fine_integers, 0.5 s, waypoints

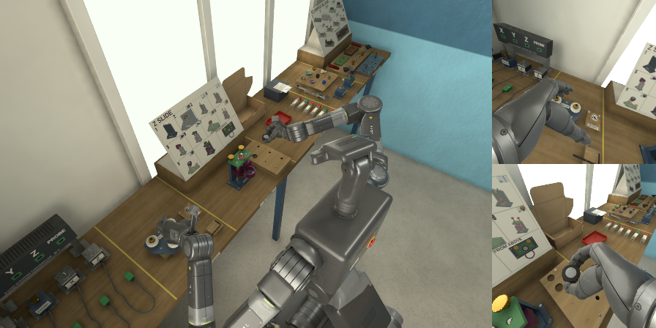R 519 -262 165, 52 33 -79, 54 -84 0, 35, tips 15 21 124, 24 70 125, 7 71 125, -10 43 56, -22 42 51. L 440 302 215, 49 -59 -64, -77 -64 0, 96, tips 15 12 123, 21 -106 124, 4 -106 125, -13 -107 122, -28 -104 102. Base. Camera -135 555 1145, 47 -48 -74, -73 -68 -2
51897,-26246,16465,-26956,-7905,-9321,3508,1493,2075,12424,2404,7050,12537,669,7116,12526,-1000,4300,5567,-2187,4159,5091,44006,30191,21487,23228,-10833,10816,9600,1503,1197,12309,2111,-10566,12424,397,-10620,12530,-1256,-10690,12154,-2815,-10437,10222,0,0,0

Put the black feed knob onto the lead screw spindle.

52880,-14960,22486,-27782,-6281,-9520,2063,1710,4279,11909,2253,5923,12262,626,5961,12141,-1007,4359,5544,-2112,4076,5156,44043,30278,21378,23215,-10821,10801,9600,1500,1194,12310,2111,-10563,12425,396,-10616,12531,-1258,-10692,12153,-2816,-10435,10223,-16,-9,3
